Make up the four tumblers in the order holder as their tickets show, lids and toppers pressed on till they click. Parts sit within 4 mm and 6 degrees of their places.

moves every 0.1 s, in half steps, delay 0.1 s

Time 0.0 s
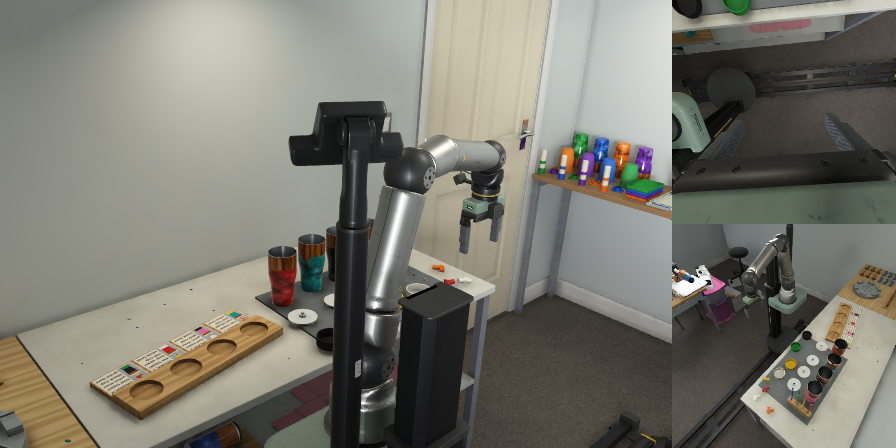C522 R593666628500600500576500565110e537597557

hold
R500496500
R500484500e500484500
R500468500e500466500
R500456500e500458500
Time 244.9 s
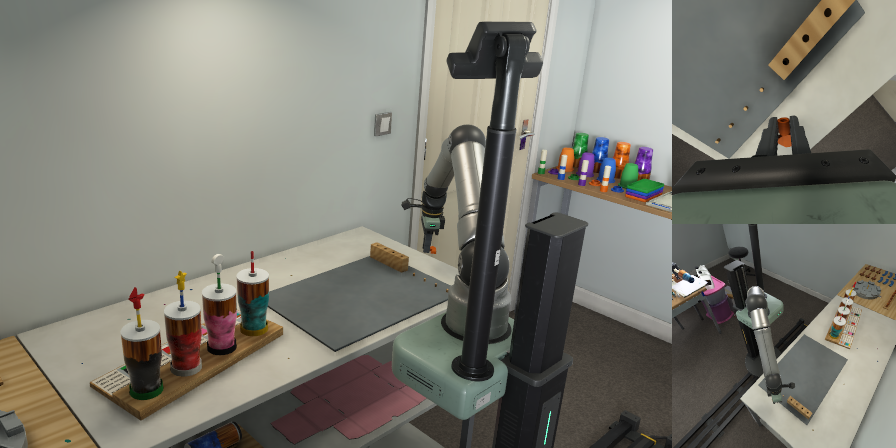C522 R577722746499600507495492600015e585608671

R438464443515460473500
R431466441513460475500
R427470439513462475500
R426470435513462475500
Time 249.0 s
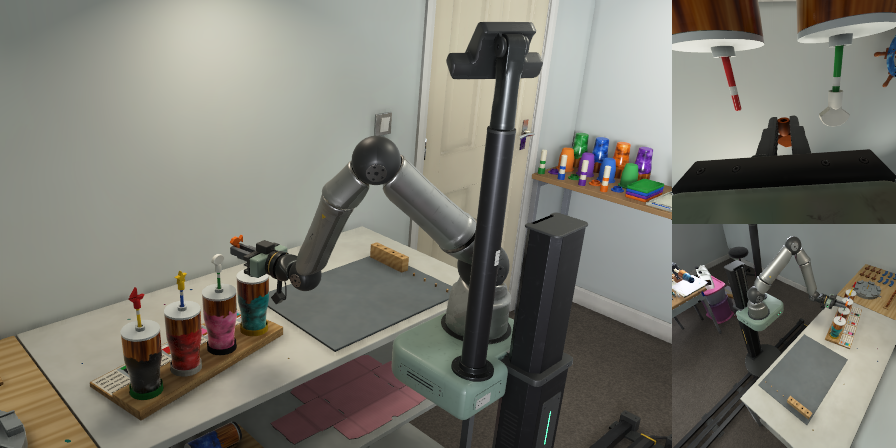C522 R441674637421500561439500421015e522595574

R535506544
R530504539
R520504529
R511502514e498502500
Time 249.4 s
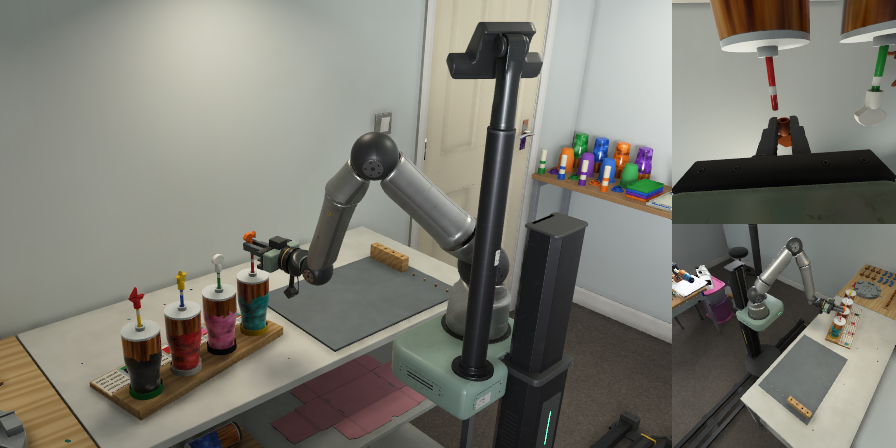C522 R447675645421501561439500421015e522595578

hold
hold
R500500500
R500502500
R502512498
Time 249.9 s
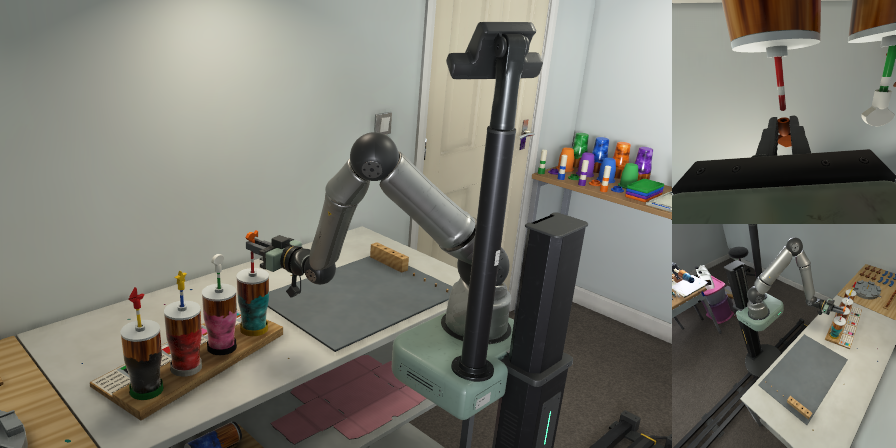C522 R448675646421500561439500421015e521595578

R502522498
R502524500
R500518500
hold
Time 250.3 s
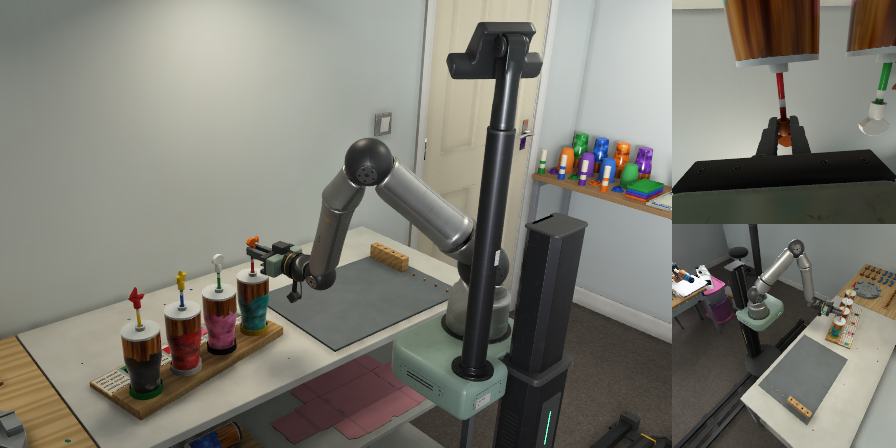C522 R448680646421501561439500421015e518598578

R500502500
hold
hold
R500510500
R500520500
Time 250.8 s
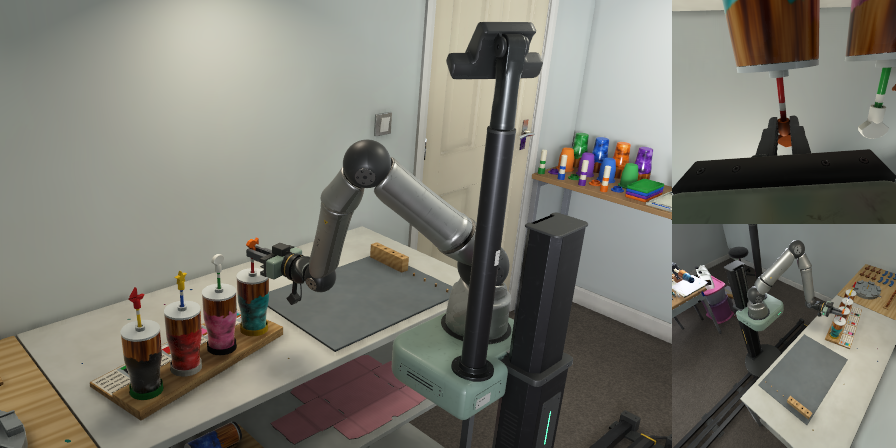C522 R448681646421500561439500421015e517599578

R500524500
R500524500
R500526500
hold
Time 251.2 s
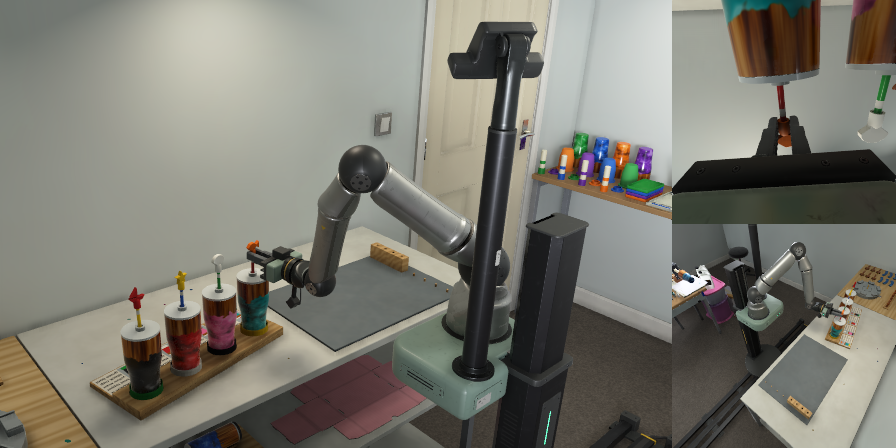C522 R448683646421498561439500421015e515602578

hold
hold
R502514498
R502506498
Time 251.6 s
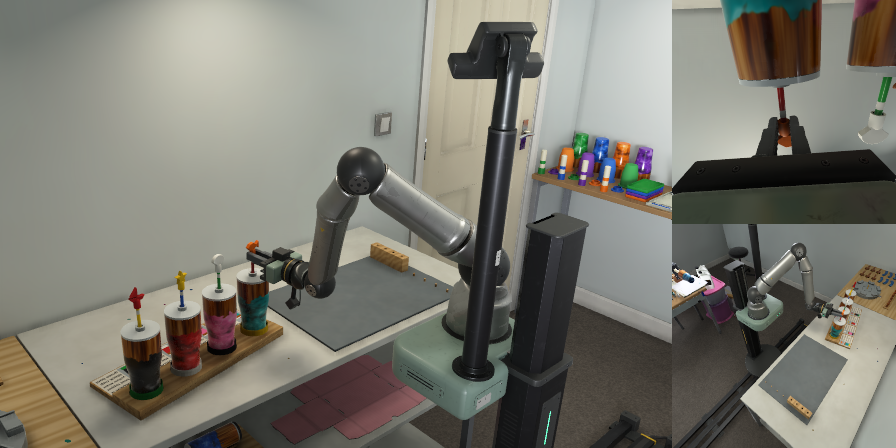C522 R448683646421497561439500421015e514603578

R500504498
hold
hold
R502504500498500498509
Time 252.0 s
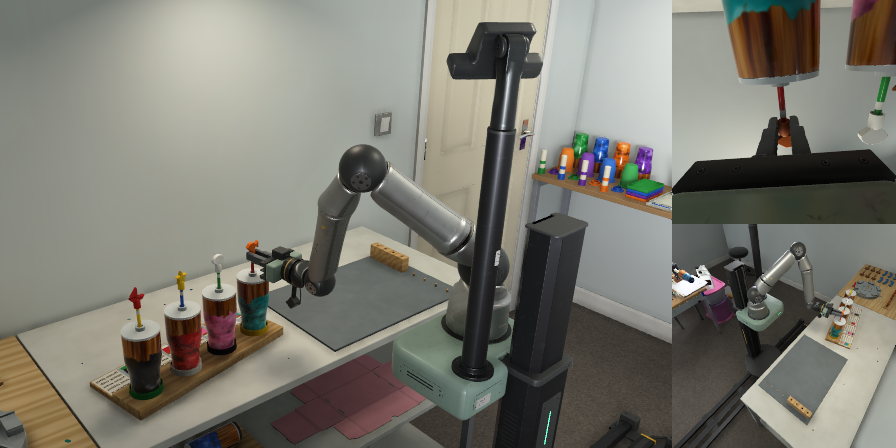C522 R448683646421499561439500421015e516601578

hold
R502498498500500498500
R501490496
R500490498
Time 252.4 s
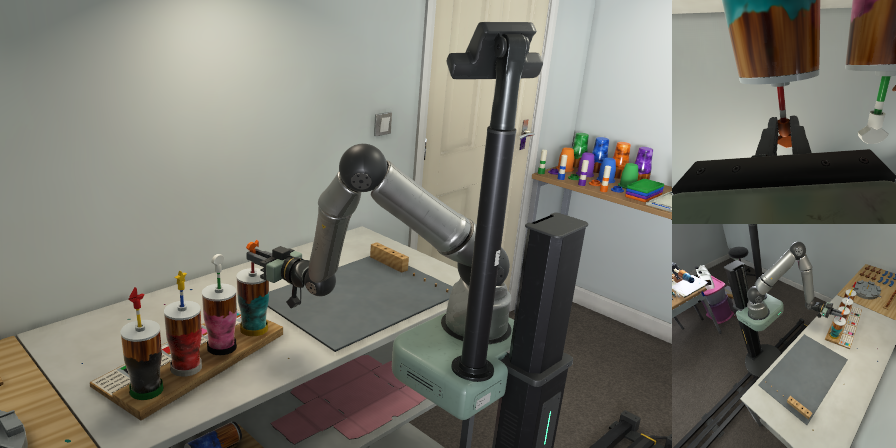C522 R448682646421500561439500421016e517600578

R500496500500500500509
hold
hold
R500508500
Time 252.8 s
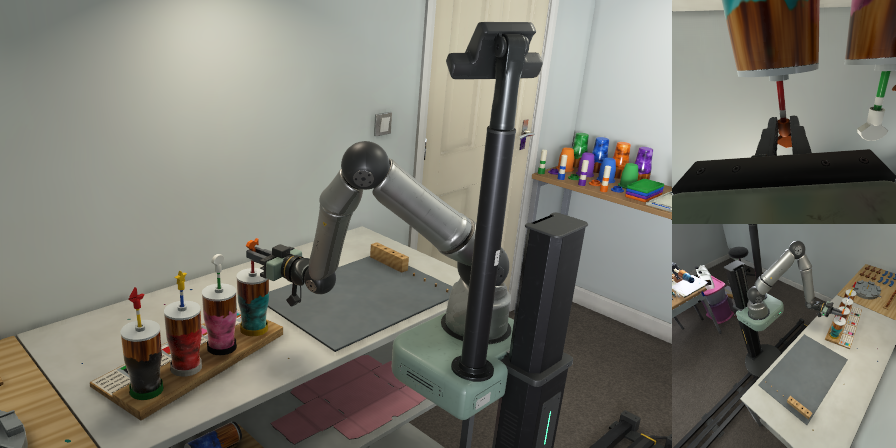C522 R448681646421500561439500421016e517600578

R500514500
hold
hold
R500502500500500498512
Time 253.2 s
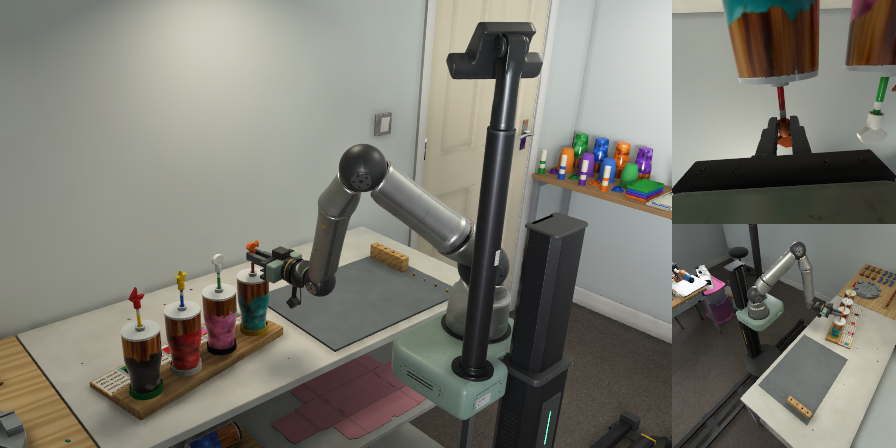C522 R448683646421500561439500421016e516601578

hold
hold
hold
hold
